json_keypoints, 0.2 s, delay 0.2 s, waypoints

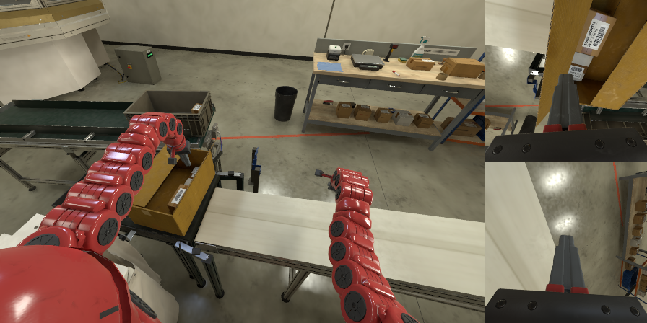R 801 -229 253, 58 -5 -82, 78 -28 56, 0. L 688 400 345, 25 3 -97, -31 95 -5, 0. Camera 164 21 955, 69 17 -71, 24 -97 0
{"right": {"points": [731.5, -222.8, 351.2, 792.9, -225.8, 247.7, 808.4, -231.4, 259.0]}, "left": {"points": [658.4, 396.2, 461.0, 685.3, 409.1, 344.3, 691.5, 390.1, 345.4]}}

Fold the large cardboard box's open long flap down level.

{"right": {"points": [732.3, -222.4, 351.6, 792.9, -225.6, 247.6, 808.5, -231.2, 258.8]}, "left": {"points": [691.2, 322.2, 423.0, 735.9, 336.8, 312.1, 740.2, 317.3, 313.1]}}
